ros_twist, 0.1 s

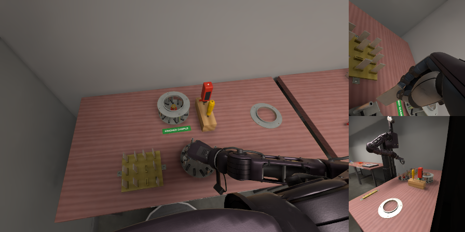R 302 -129 214, 27 7 -96, 65 72 23, 0, tips 13 34 104, 20 44 105, 6 44 105, -8 35 48, -18 35 43. Base. Head -14 56. Camera 117 -20 796, 54 -13 -83, -23 -97 0

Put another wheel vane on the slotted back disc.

twist: {linear: {x: -0.008, y: -0.007, z: -0.163}, angular: {x: 0.00, y: 0.00, z: 0.00}}
gripper: {position: 0.000}
thumb: {thumb_x: 0.000, thumb_y: 0.000, thumb_z: 0.000}
index: {index_x: 0.000, index_y: 0.000, index_z: 0.000}
middle: {middle_x: 0.000, middle_y: 0.000, middle_z: 0.000}
ring: {ring_x: 0.000, ring_y: 0.000, ring_z: 0.000}
little: {little_x: 0.000, little_y: 0.000, little_z: 0.000}
cmd_vel: {linear: {x: 0.000, y: 0.000}, angular: {z: 0.00}}
head: {pan: 0.00, tilt: 0.00}
